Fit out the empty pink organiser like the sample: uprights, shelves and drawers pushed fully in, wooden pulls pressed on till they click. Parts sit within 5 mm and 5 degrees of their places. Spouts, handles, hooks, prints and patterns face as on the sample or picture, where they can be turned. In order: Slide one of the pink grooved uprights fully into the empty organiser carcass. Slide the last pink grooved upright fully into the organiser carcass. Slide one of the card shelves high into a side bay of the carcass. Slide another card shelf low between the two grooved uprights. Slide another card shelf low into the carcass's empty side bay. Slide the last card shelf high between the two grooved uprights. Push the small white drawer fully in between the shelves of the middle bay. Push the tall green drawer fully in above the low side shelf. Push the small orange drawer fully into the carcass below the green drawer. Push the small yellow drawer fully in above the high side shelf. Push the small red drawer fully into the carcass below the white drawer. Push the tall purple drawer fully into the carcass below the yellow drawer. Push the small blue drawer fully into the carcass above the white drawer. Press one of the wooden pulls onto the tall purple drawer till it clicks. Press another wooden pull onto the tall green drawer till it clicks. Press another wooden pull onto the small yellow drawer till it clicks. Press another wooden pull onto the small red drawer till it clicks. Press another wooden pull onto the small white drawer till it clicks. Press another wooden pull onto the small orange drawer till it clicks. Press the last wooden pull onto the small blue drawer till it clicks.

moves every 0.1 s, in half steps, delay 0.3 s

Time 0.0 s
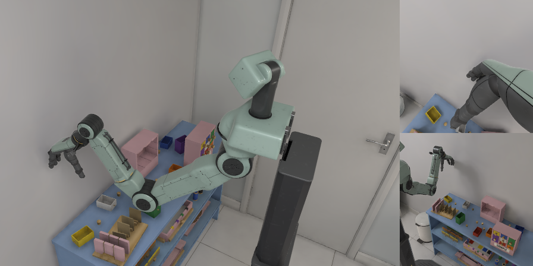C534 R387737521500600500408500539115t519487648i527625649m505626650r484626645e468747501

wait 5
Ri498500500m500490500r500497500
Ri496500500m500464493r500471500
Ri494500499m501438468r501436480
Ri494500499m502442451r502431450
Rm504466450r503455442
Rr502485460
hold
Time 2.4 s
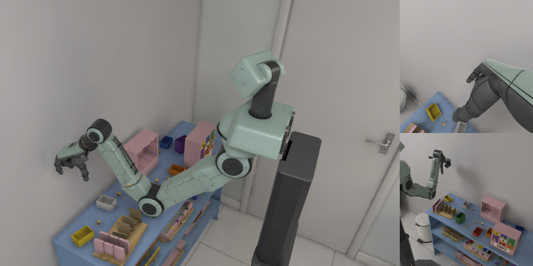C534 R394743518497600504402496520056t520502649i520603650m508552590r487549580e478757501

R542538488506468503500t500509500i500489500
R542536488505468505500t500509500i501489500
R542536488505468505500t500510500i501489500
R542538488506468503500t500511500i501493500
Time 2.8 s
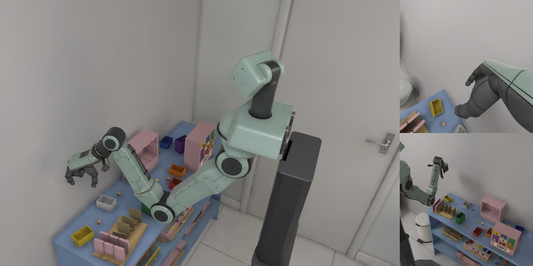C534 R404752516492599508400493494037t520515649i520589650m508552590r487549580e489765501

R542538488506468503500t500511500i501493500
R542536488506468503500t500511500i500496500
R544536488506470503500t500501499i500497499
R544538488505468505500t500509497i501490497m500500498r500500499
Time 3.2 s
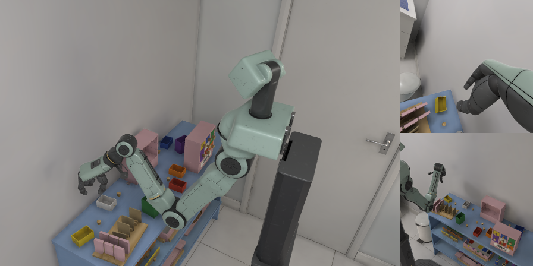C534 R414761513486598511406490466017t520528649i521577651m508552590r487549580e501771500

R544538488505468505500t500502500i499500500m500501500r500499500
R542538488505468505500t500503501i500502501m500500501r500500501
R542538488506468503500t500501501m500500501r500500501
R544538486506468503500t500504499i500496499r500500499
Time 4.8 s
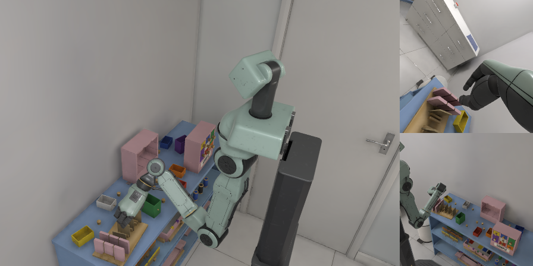C534 R445788503465594506463492408006t520538649i521574650m508552590r487548580e533780489

R500518500e500518500
R500536500e500536500
R500548500e502544498
R500548500e504542499
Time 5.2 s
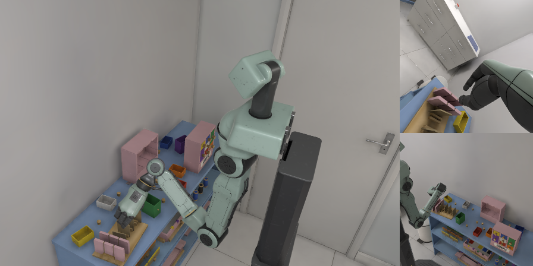C534 R445789503466594506462492408006t520538649i521574650m508552590r487548580e533782489

R500544500e502540498
R500540500e500540500
R500534500e498540502
R500522500e493536505
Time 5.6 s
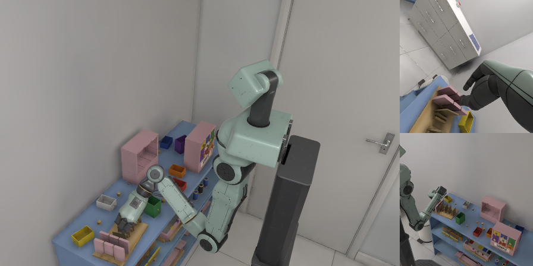C534 R445799503466594506462492408006t520538649i521574650m508552590r487548580e534791489

hold
hold
hold
hold
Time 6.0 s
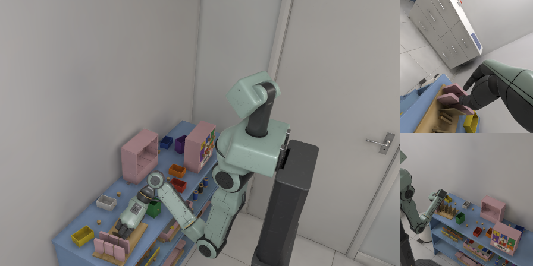C534 R445806503466594506462492408006t520538649i521574650m508552590r487548580e533798489

hold
R498510502
R498522502
R498534500
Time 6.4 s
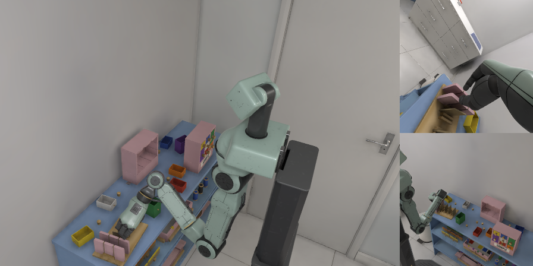C534 R445805503466594506462492408006t520538649i521574650m508552590r487548580e533798489

R498542500500502500500
R498542500
R500534500
R500524500
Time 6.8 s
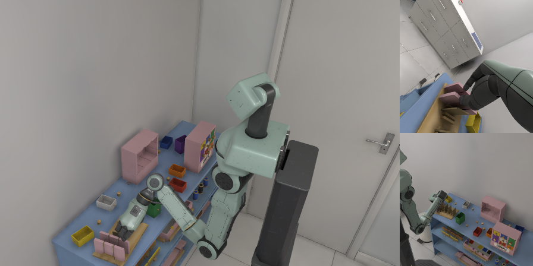C534 R445811503466594506462492408006t520538649i521574650m508552590r487548580e535798488

R500516500
hold
hold
hold
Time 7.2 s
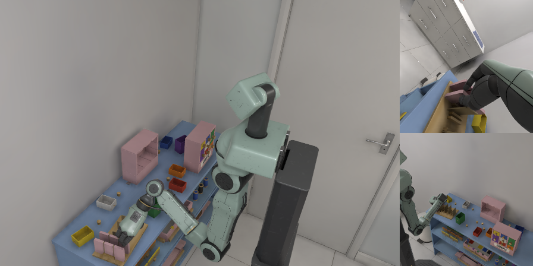C534 R445818503466594506462492408006t520538649i521574650m508552590r487548580e537798486

Rt500505500i500497500
Rt500506500i500495500
Rt500506500
Rt500505500i501495500
Rt500504499i501496499r500500499
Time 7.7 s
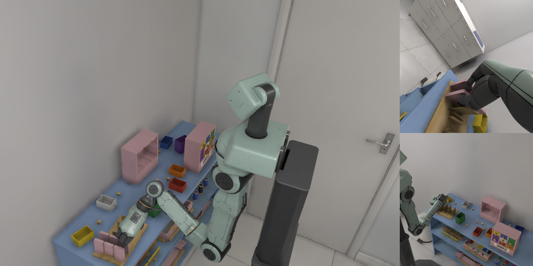C534 R445818503466594506462492408003t520540649i521573650m508552590r487548580e538798486

Rt501512496i502488496m500500497r500500497
Rt502520492i503480492m500499496r500500496
Rt503523491i504478491r500500496
Ri504477491m500500496r500500496
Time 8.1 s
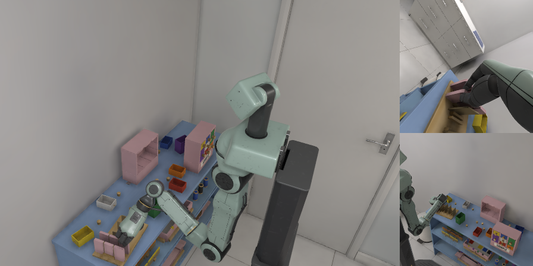C534 R445818503466594506462492408000t520543649i522570651m508552589r487548580e538798486

Rm500500496r500500497
Rm500500496r500500497
Ri504478491m500500496r500501497
hold
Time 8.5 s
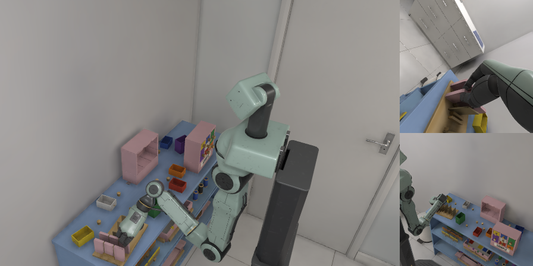C534 R445818503466594506462492408000t520545648i522569650m508552584r487548574e538798486

R500496500m500500496r500501497
R500490500
R500478500m500501497r500501497
R500462500
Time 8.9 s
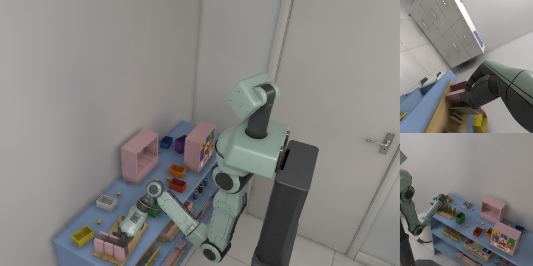C534 R445818503466594506462492408000t520545648i522569650m508552580r487549571e538798486

R498446500496502501500
R494432499489508505500m500501499r500502499
R493426505483514508500
R496428514477520509500
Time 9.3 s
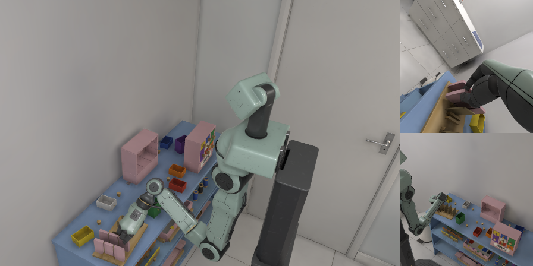C534 R445812503466594506461492408000t520545648i522569650m508553577r487550568e535798488

R503436523475526508500
R508448531475528508500
R511460538477528507500
R512468542477528507500
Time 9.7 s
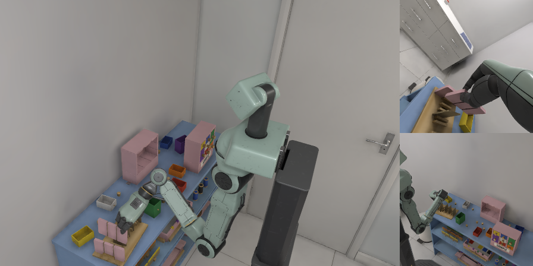C534 R444796505461592497451477416000t520545648i522569650m508554576r486552567e532798491

R514472542479528507500
R514476544479530507500
R513482546479530507500
R513484546479528507500
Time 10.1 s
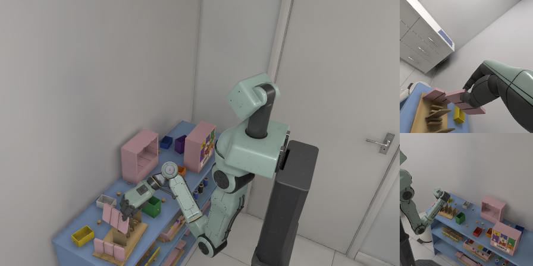C534 R446787513454588490437460434000t520545648i522569650m508554576r486552567e535798491

R513486546479528507500
R512488546479530507500
R512490546479530507500
R511492548479530507500
